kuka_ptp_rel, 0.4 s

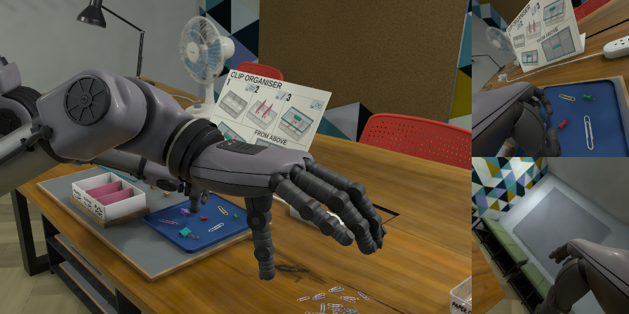R joints 25 0 95 150 55 -160, 691 -244 335, 47 -31 -83, 79 -27 55, 96, tips 15 -12 123, 26 105 124, 5 106 125, -16 106 122, -40 102 103. L joints 18 1 57 -37 -74 95, 495 387 49, 0 0 -100, -8 -100 0, 12, tips 16 -26 109, 22 -64 110, 5 -43 75, -11 -40 66, -27 -38 60. Torso joints 566. Base. Camera 636 -648 589, -5 93 -37, 100 5 0

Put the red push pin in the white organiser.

R: PTP_REL {A1 -0.04, A2 0.00, A3 0.05, A4 0.01, A5 0.02, A6 -0.01}
L: PTP_REL {A1 2.77, A2 -0.02, A3 -8.45, A4 -1.18, A5 4.24, A6 4.70}
L: GRIP(11.6)
L: SET_thumb({thumb_x 0.1, thumb_y 2.4, thumb_z -0.7})
L: SET_index({index_x -0.4, index_y -0.1, index_z -1.0})
L: SET_middle({middle_x 0.0, middle_y -0.1, middle_z -1.8})
L: SET_ring({ring_x 0.2, ring_y 0.3, ring_z 1.7})
L: SET_little({little_x 0.4, little_y 1.4, little_z 0.6})
